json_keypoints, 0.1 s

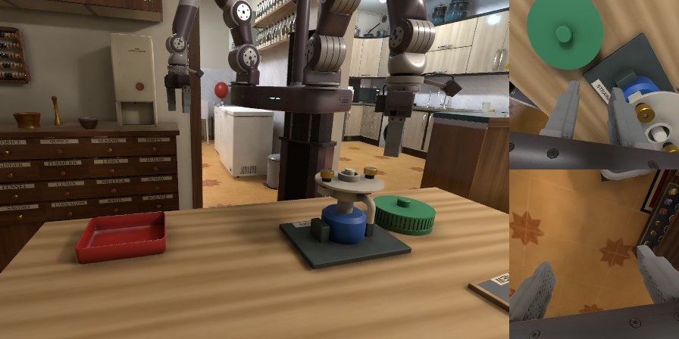R 320 -260 226, 0 0 -100, 0 100 0, 94. L 233 496 189, 0 0 -100, 96 29 0, 34. Base. Camera 873 717 305, -68 -68 -27, -72 70 3
{"right": {"points": [320.6, -260.2, 346.3, 320.3, -317.3, 226.3, 320.2, -203.3, 226.2]}, "left": {"points": [232.9, 496.0, 309.2, 258.7, 504.1, 189.2, 206.5, 488.6, 189.2]}, "base": [0.0, 0.0, 0.000]}

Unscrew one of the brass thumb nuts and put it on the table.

{"right": {"points": [321.0, -260.2, 346.2, 320.7, -317.1, 226.1, 320.6, -203.1, 226.3]}, "left": {"points": [288.2, 480.3, 316.2, 315.2, 481.2, 196.2, 260.8, 480.2, 196.3]}, "base": [-0.1, 0.0, 0.000]}
